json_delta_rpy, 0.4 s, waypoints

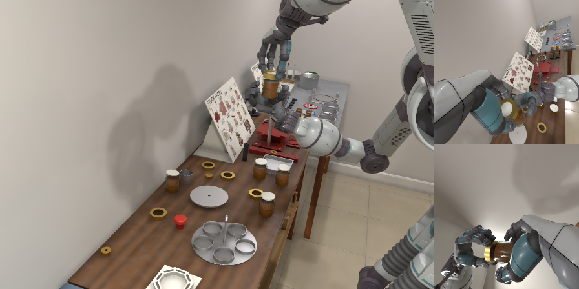R 553 -8 445, -30 64 71, 91 42 1, 75, tips 22 10 154, 33 105 154, 9 106 155. L 552 -3 506, -1 0 -100, -69 72 0, 49, tips 21 -22 153, 33 -91 155, 9 -92 154. Base. Camera 307 1305 862, 27 -86 -43, -94 -33 7

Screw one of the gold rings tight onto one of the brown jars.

{"right": {"position": {"x": 0.5, "y": 1.0, "z": -0.3}, "rotation": {"roll": -0.5, "pitch": 0.1, "yaw": 0.3}, "thumb": {"thumb_x": 0.1, "thumb_y": 0.0, "thumb_z": 0.0}, "index": {"index_x": -0.1, "index_y": -0.1, "index_z": 0.0}, "middle": {"middle_x": 0.0, "middle_y": -0.1, "middle_z": 0.0}}, "left": {"position": {"x": -0.1, "y": 1.3, "z": -0.2}, "rotation": {"roll": 0.6, "pitch": -0.4, "yaw": 25.9}, "grip": 0.28, "thumb": {"thumb_x": 3.5, "thumb_y": -36.1, "thumb_z": -9.1}, "index": {"index_x": -2.4, "index_y": 18.1, "index_z": -4.1}, "middle": {"middle_x": 0.6, "middle_y": 17.0, "middle_z": -5.1}}, "base": {"forward": -0.1, "left": 0.0, "turn_left": 0.0}}
